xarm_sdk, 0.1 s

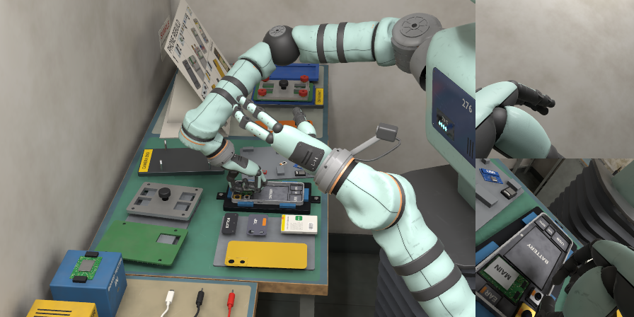R 439 -254 36, -1 -4 -100, -94 34 0, 8, tips 14 24 91, 15 54 92, 6 37 59. L 482 128 452, 16 -97 17, -89 -22 -39, 81, tips 13 10 103, 18 -89 104, 3 -89 105. Base. Camera 684 901 872, -16 -83 -53, -98 22 -4
right.set_servo_cartesian([439.2, -254.3, 35.7, -179.9, -2.5, -110.1])
right.set_gripper_position(88)
right.move_thumb(14.1, 24.2, 90.9)
right.move_index(14.7, 53.6, 92.1)
right.move_middle(5.7, 36.6, 58.7)
left.set_servo_cartesian([482.4, 127.5, 452.1, -66.1, -64.6, 167.5])
left.set_gripper_position(850)
left.move_thumb(12.7, 10.3, 103.3)
left.move_index(17.8, -89.0, 104.3)
left.move_middle(3.4, -89.5, 105.3)
base.move(0.0, 0.0, 0.0)

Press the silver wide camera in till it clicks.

right.set_servo_cartesian([439.0, -254.0, 36.2, -179.9, -2.5, -110.1])
right.set_gripper_position(78)
right.move_thumb(14.9, 25.2, 90.9)
right.move_index(14.6, 53.8, 92.0)
right.move_middle(5.7, 36.9, 61.7)
left.set_servo_cartesian([482.4, 127.3, 452.1, -66.2, -64.7, 167.6])
base.move(-0.2, -0.1, 0.0)
